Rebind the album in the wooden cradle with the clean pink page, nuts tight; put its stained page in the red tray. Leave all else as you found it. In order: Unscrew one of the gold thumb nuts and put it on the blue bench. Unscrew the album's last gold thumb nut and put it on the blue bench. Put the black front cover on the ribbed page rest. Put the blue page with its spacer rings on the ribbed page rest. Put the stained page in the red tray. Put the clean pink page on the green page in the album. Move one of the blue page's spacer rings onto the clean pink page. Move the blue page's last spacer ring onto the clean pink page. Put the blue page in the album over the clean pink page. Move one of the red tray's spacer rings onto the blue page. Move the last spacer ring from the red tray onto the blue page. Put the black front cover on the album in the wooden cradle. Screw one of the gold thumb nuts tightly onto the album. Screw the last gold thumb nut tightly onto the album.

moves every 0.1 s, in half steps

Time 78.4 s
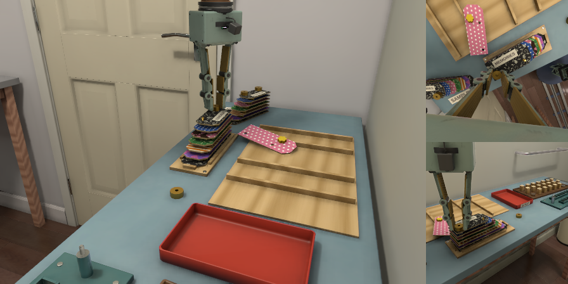C524 R505566480501600500417501444027e428406430

R498500501500414500500
R498500501500416500500
R499500498501416502500
R500500500499416503500
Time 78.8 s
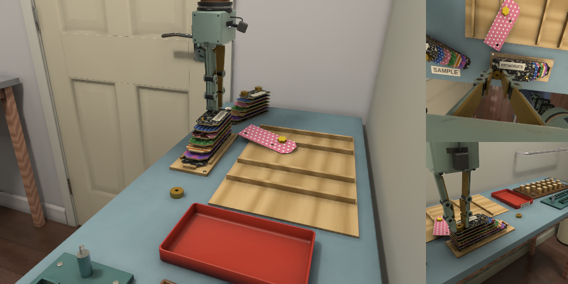C524 R504565480500600501471501404027e428405429

R500500500499416503500
R498500501500416500500
R500500500500416500500
R500500500500440500500
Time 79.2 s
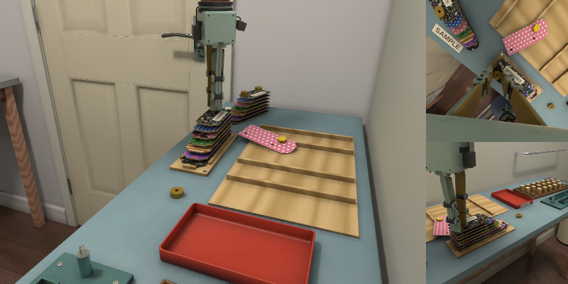C524 R504565480500600501530500405027e428406429

R500500500498472501500
hold
hold
R500500500500502500510
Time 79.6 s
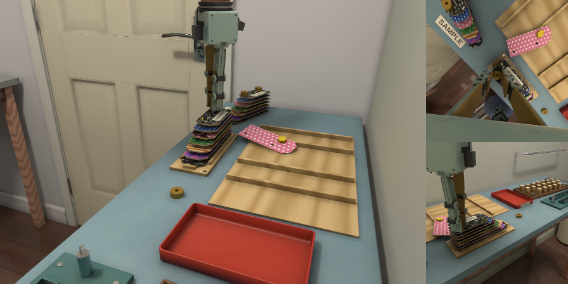C524 R504565480500600500535500406027e428406430

hold
hold
hold
R500500500500510500500
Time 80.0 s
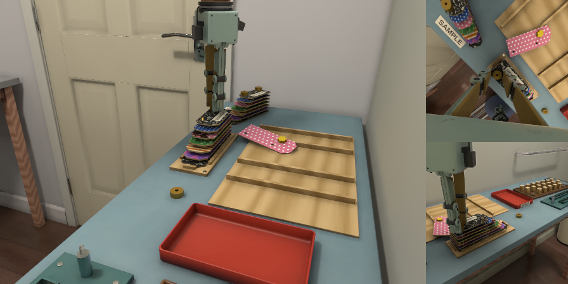C524 R504565480500600500534500406038e428406429

R500500500500540500500
R500500500500568500500
R500500500500582500500
R500500500500584500500
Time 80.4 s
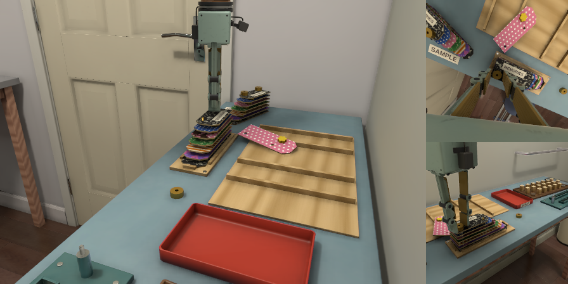C524 R504565480500600500487500401038e428406430

R500500500500586500500
R500500500500586500500
R500500500500584500500
R500500500500584500500
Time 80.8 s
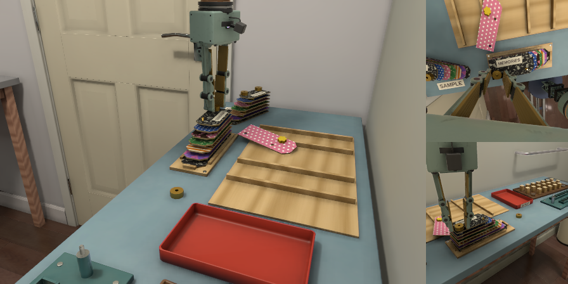C524 R504565480500600500433500426038e428406430

R500500500501584502500
R500500500501584502500
R500500500500584500500
R500500500500584500500
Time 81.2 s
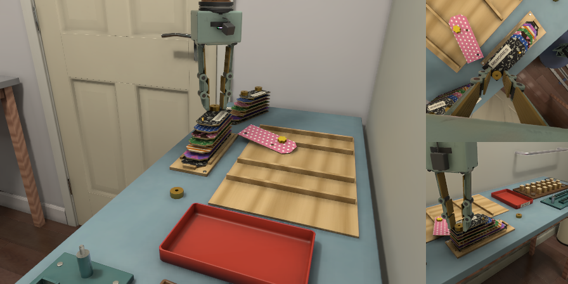C524 R504565480500600500404500470038e428406429

R500500500500584500500
R500500500500584500500
R500500500500584500500
R500500500500584500500
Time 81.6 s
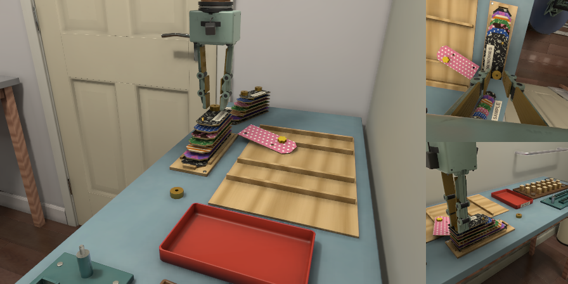C524 R504565480500600500407500537038e428406429

R500500500500584500500
R498500501500584500500
R500500500500584500500
R500500500500584500500
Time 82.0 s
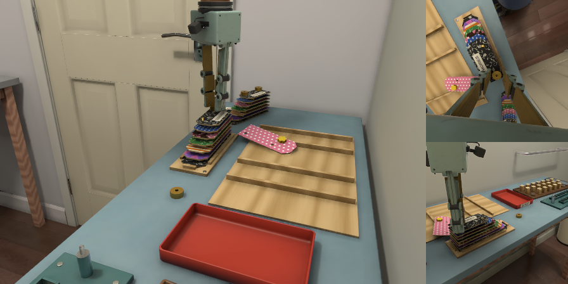C524 R504565480500600500445500583038e428406430

R500500500500584500500
R500500500500584500500
R500500500501584502500
R500500500501584502500
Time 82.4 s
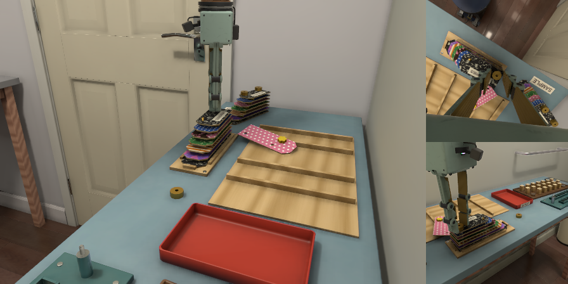C524 R504565480500600500502500600038e428406430

R500500500500584500500
R500500500500584500500
R500500500500584500500
R500500500500584500500
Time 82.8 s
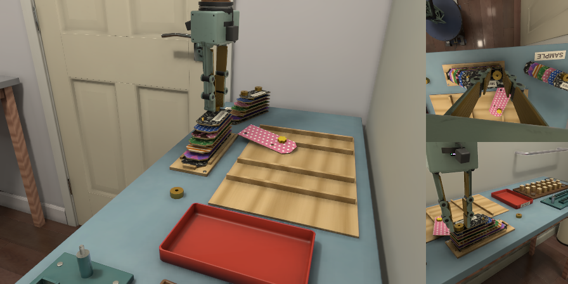C524 R504565480500600500559500581038e428406429

R500500500500584500500
R500500500500584500500
R500500500500584500500
R500500500500584500500
